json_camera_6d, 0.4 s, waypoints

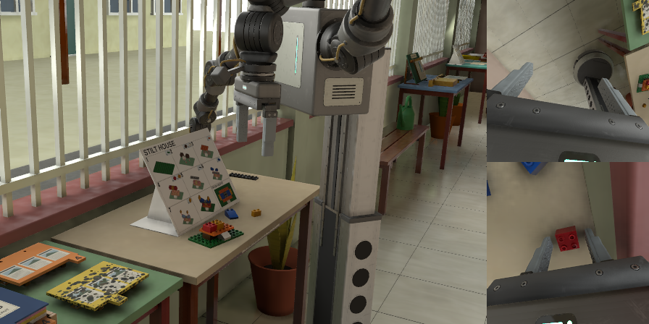R -187 50 2511, -4 97 26, -84 -17 52, 54. L 21 -38 1144, -4 97 26, -39 -25 88, 110. Base. Camera 725, 4 -97 -26
{"right": {"position": [-0.187, 0.050, 2.511], "rotation": [-0.541, 0.196, -0.818, -0.840, -0.171, 0.515], "gripper": 0.054}, "left": {"position": [0.021, -0.038, 1.144], "rotation": [-0.918, 0.069, -0.390, -0.394, -0.253, 0.884], "gripper": 0.110}, "base": [0.000, 0.000, 0.000]}

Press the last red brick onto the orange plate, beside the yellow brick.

{"right": {"position": [-0.187, 0.050, 2.510], "rotation": [-0.542, 0.197, -0.817, -0.840, -0.172, 0.515], "gripper": 0.014}, "left": {"position": [0.021, -0.038, 1.144], "rotation": [-0.918, 0.068, -0.390, -0.394, -0.253, 0.884], "gripper": 0.110}, "base": [0.000, 0.000, 0.000]}
